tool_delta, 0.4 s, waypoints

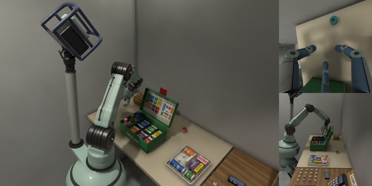R -151 837 1264, -49 86 13, 87 49 4, 58, tips 0 -37 147, 32 19 147, -32 19 147. Base. Camera 962, -1 51 86, 100 1 0

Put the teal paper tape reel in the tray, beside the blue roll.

R609467593509504536501t500499500i499499500m500500500 B500500500
